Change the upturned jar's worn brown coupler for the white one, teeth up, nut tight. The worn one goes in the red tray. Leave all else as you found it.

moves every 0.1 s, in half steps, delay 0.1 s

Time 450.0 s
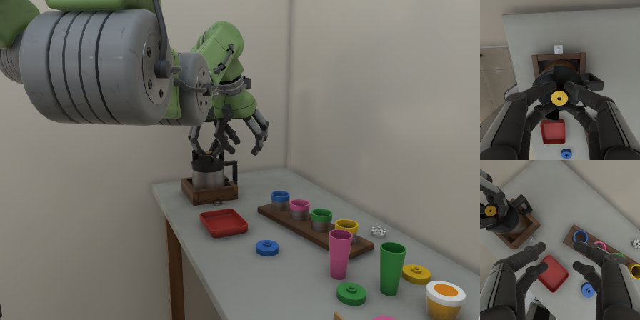C516 R501559477521591537592495460042t518471647i518529647m482529647r482471647e474517379 L475574517500600500598500522012t519514646i518486647m482486646r482514647e428529459

hold
hold
L498498496
hold
Lt500496500i500505500m500505500r500495500
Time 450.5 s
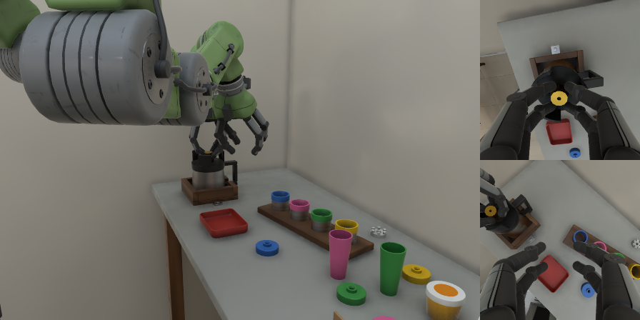C516 R501559477521591537592495460042t518471647i518529647m482529647r482471647e474517379 L475574517500600500598500520012t519514646i518486647m482486646r482514647e428529459

hold
L500498498502498500500t500496500i500505500m500505500r500495500
L500498498502494500500t500496500i500506500m500505500r500495500
L500498498500488498500t500496500i500505500m500505500r500495500
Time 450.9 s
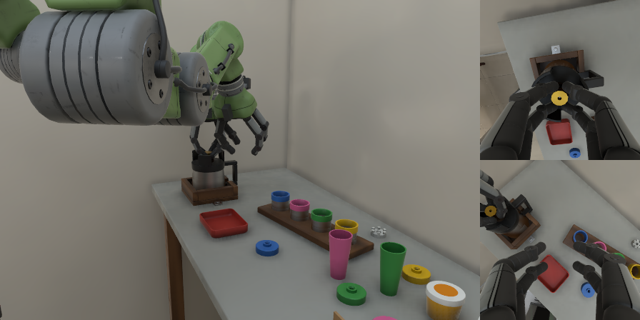C516 R501559477521591537592495460042t518471647i518529647m482529647r482471647e474517379 L475574517500600500598500521003t519510646i518491647m482490647r482510647e427530459

L500498498500480498500t500496500m500506500r500495500
L498498498500464500500t500498499i500506497m500505498r500495498
L500498496500444500500t500491496i500516493m500515493r500485493
L500498496500420500500t500485492i500524487m500523487r500478487
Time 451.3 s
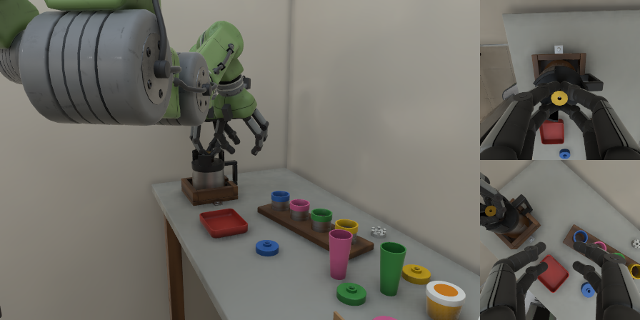C516 R501559477521591537592495460042t518471647i518529647m482529647r482471647e474517379 L475574517500600500591500541000t519507646i518494647m482493647r482506647e427529458

L500498498500400500500r500479488
L500496498500390500500t499485492i500522487m500524486r500478487
L498498498500386500500t499484492i500522487m500526486
L498500500500384500500m500526485
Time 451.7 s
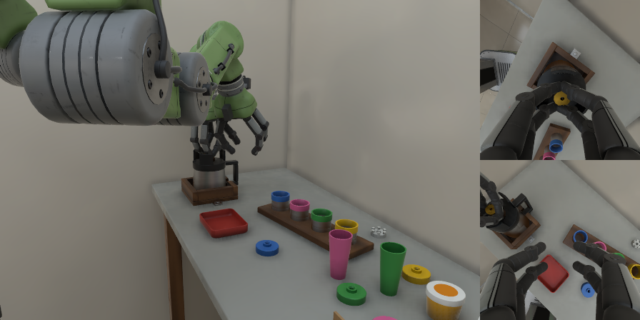C516 R501559477521591537592495460042t518471647i518529647m482529647r482471647e474517379 L475574517500600500540500592000t519506646i518497646m482493647r482500644e427527458

L498500500500384500500
L498500498500384500500
L498500498500384500500e502492502
L498500498500384500500
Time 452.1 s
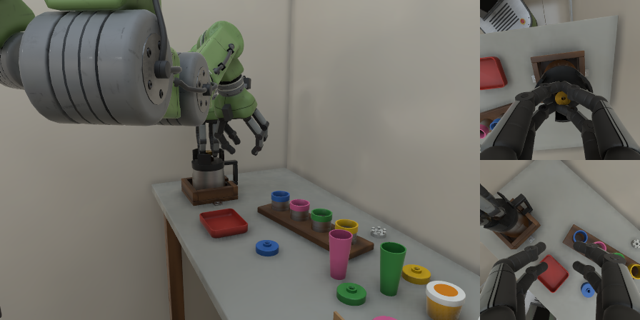C516 R501559477521591537592495460042t518471647i518529647m482529647r482471647e474517379 L475574517500600500456500590000t519506646i518496646m482492648r482500644e427525458

L498500498500386500500
L498498498498386500500
L498498500498384500500
L496498498500384500500
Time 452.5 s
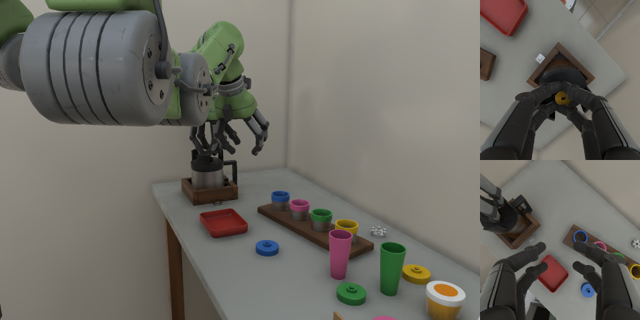C516 R501559477521591537592495460042t518471647i518529647m482529647r482471647e474517379 L475574517500600499404500527000t519506647i518496646m482492648r482500644e427521458

L498500496500386500500e500490498
L498500496500386500500i500524486
L498500498500384500500
L498500496500384500500
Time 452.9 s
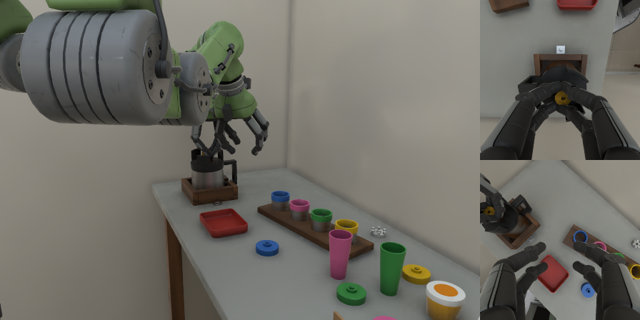C516 R501559477521591537592495460042t518471647i518529647m482529647r482471647e474517379 L475574517500600500416500445000t519506647i518496646m482491648r482500644e426518458

L498500496500384500500
L498500496500386500500e500490500
L498500496500386500500
L500500496500384500500
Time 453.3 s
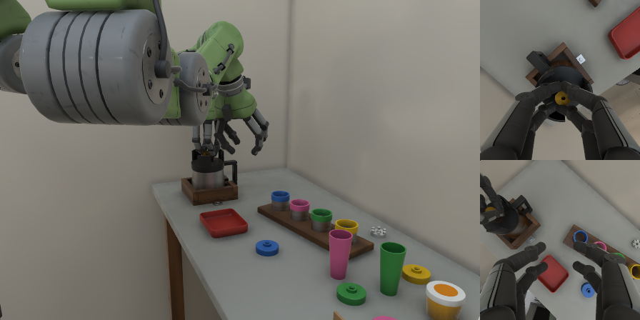C516 R500559477521591537592495460042t518471647i518529647m482529647r482471647e474517379 L475574517500600499486499401000t519506647i518496646m482491648r482500644e426515457

L500500496500384500500
L500500494500384500500
L502500494500386500500e500490498
L502500496500386500500
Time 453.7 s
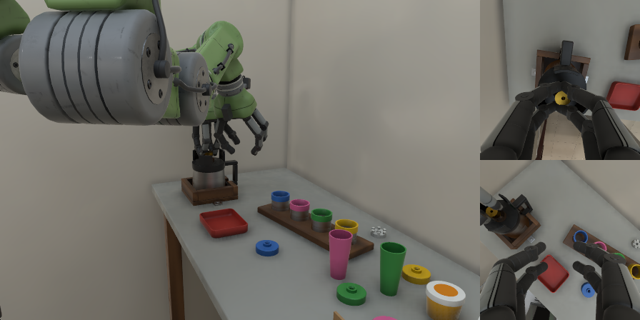C516 R500559477521591537592495460042t518471647i518529647m482529647r482471647e474517379 L474574517500600500566500425000t519506647i518496646m482491648r482500644e426512457

L502500496500384500500
L502500496500410500500
L502500496502456500500
L502500498
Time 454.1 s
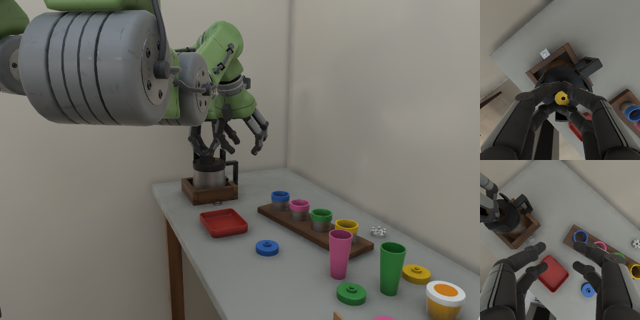C516 R500559477521591537592495460042t518471647i518529647m482529647r482471647e474517379 L474574517500600500599500486000t519506647i518496646m482491648r482500644e426509457

hold
L502500498500500500500
hold
hold
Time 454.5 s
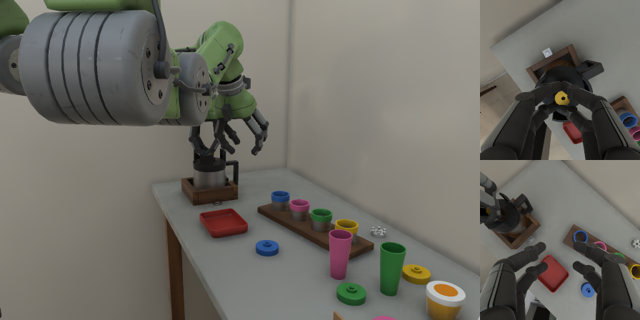C516 R500559477521591537592495460042t518471647i518529647m482529647r482471647e474517379 L474574517500600500599500488000t519506647i518496646m482491648r482500644e426509457

L502500498500504500500t499485492i500521488m500525486r500484491
L502500498500506500500t499494496i500509494m500513492r500495497
L500500498500514500500t499504499i500495499m500500498r500509502
L500498498500528500500t499508500i500490500m500495499r500513503
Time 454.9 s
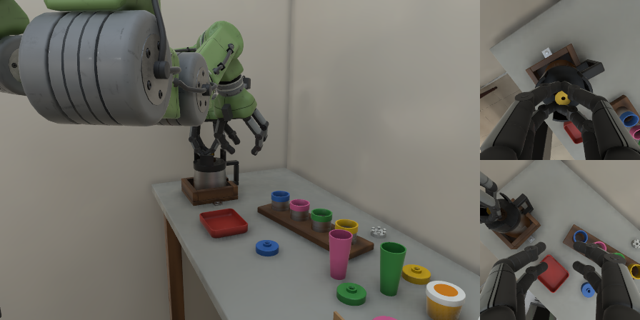C516 R501559477521591537592495460042t518471647i518529647m482529647r482471647e474517379 L474574517500600500599500483000t519507646i518495646m482491647r482502644e426509457

L500498496500548500500r500512503
L502498496500568500500t499506502i500492502r500511503
L502500496500590500500t499505501i500494501r500509502
L502500496500608500500t499505502i500495502r500507502
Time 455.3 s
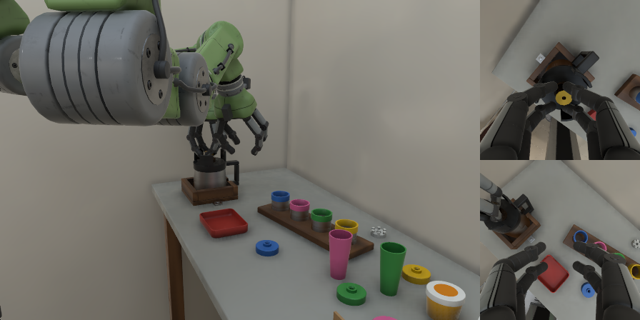C516 R500559477521591537592495460042t518471647i518529647m482529647r482471647e474517379 L474574518500600500580500440009t519512646i518487646m482486647r482513646e426510457

L500500496500614500500t499505501i500497501r500505501
L500496496500614500500t500501500i500500501r500499500
L500496498500614498500t500498500i500501500
L498498498500614500500i500502499r500497499
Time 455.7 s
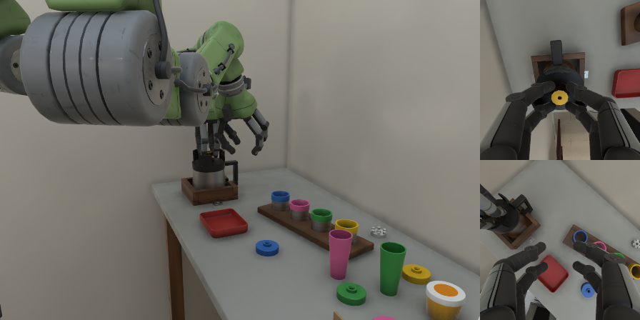C516 R501559477521591537592495460042t518471647i518529647m482529647r482471647e474517379 L475574517500600500508500400015t518516647i518485647m482486647r482516647e426513457

L498498498500614500500
L500500498500614500500
L500498498500614500500
L500498498500614500500
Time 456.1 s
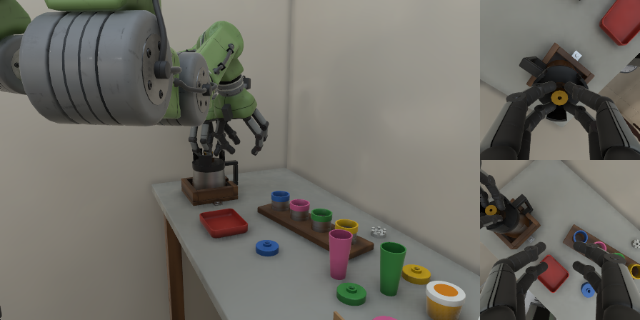C516 R501559477521591537592495460042t518471647i518529647m482529647r482471647e474517379 L475574517500600499431499428012t518514647i518486646m482486647r482514646e426516457

L500498496500614500500
L498498496500614500500
L500498498500614500500
L500498498500614500500
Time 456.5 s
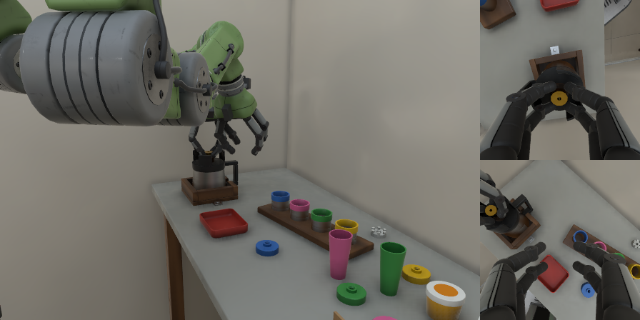C516 R501559477521591537592495460042t518471647i518529647m482529647r482471647e474517379 L475574517499600499400500504012t518514647i518486646m482486647r482514646e427519458

L500498498500614500500
L498498498500614500500
L500498498500614500500
L500498496502614500500
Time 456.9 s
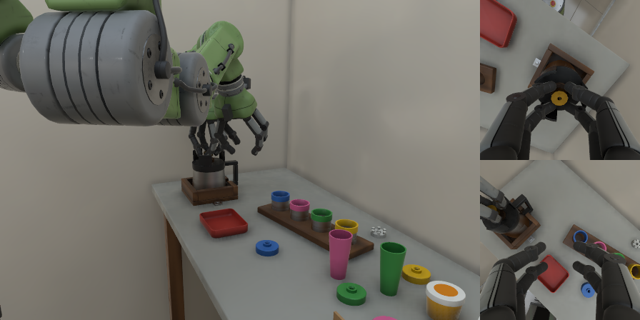C516 R501559477521591537592495460042t518471647i518529647m482529647r482471647e474517379 L475574517499600500437500577012t518514647i518486646m482486647r482514646e427521458

L500498496502614500500
L498500496500614500500
L498498498500614500500
L500498498500614500500
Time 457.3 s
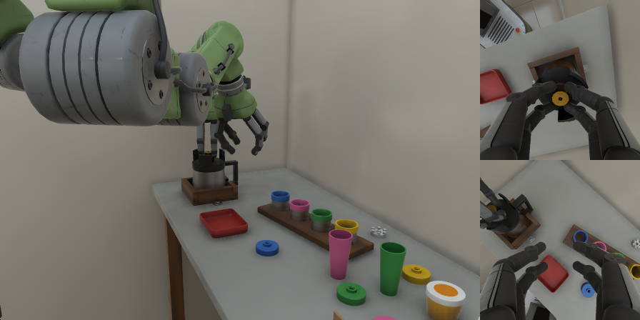C516 R501559477521591537592495460042t518471647i518529647m482529647r482471647e474517379 L475574517500600500516500599012t518514647i518486646m482486647r482514646e427524458

L500498498500614500500
L500498498500614500500
L498498498500614500500
L500498498500606500500
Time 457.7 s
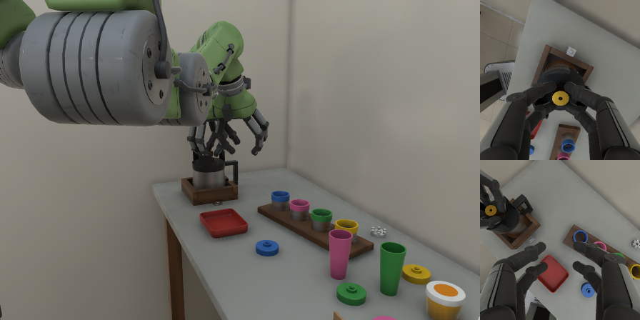C516 R501559477521591537592495460042t518471647i518529647m482529647r482471647e474517379 L475574517500600500584500554012t518514647i518486646m482486647r482514646e427526458

L498498496502566500500
L498498496502524500500
L500498498500504500500
Le504518506
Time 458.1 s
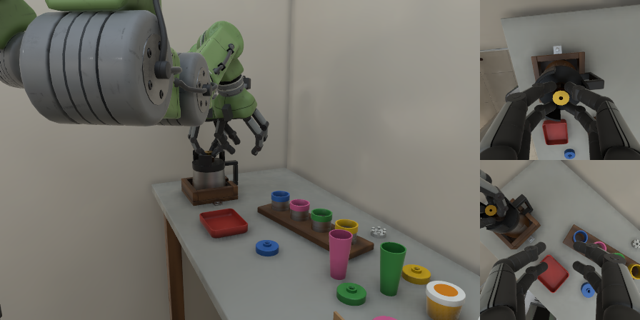C516 R501559477521591537592495460042t518471647i518529647m482529647r482471647e474517379 L475574517500600501596500526012t518514647i518486646m482486647r482514646e427527458

Le504520504
Le502516502
L498498496
hold
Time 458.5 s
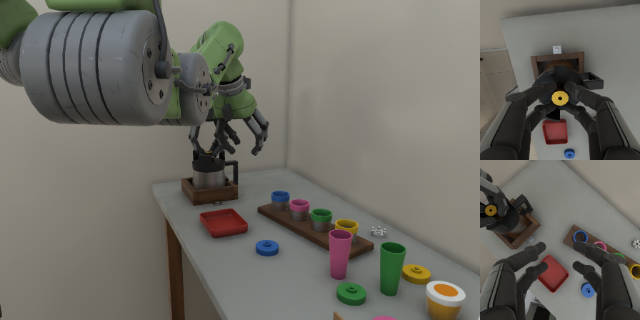C516 R501559477521591537592495460042t518471647i518529647m482529647r482471647e474517379 L475574517500600500596500527012t518514647i518486646m482486647r482514646e427528458

Lt500496499i500502500m500503500r500498500
Lt500494499i500505500m500505500r500495500
L500498498500498500500t500494500m500505500
L500498498500496500500t500495500i500505500m500505500r500495500
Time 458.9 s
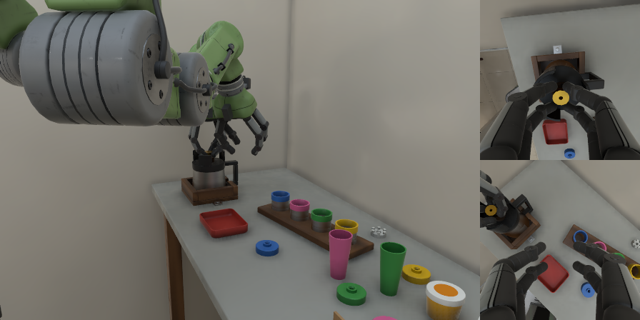C516 R501559477521591537592495460042t518471647i518529647m482529647r482471647e474517379 L475574517500600500596500527004t518510647i518490647m482490647r482511647e427528458

L500498498500492500500t500495500i500505500m500506500r500495500
L498498496500484500500i500505500r500495500
L498498496500474500500t500498499i500501499m500502499r500499499
L498500496500454500500t500491496i500511495m500511494r500489495
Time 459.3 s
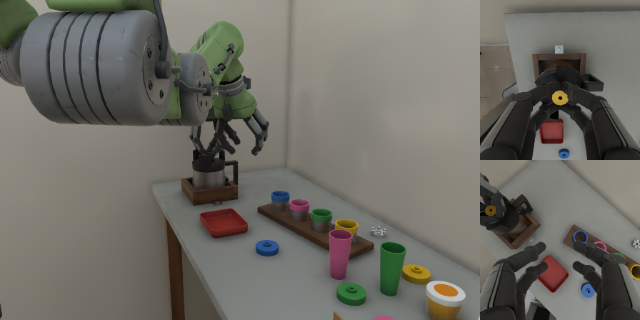C516 R501559477521591537592495460042t518471647i518529647m482529647r482471647e474517379 L475574517500600500592500538000t518507647i518493647m482493647r482508647e427528458

L498500498500432500500t500485492i500519490m500520489r500481490
L500498498500410500500t500486493i500518491
L500496498500394500500m500515493r500486493
L500496498500386500500t500488494i500515492m500517491r500485492
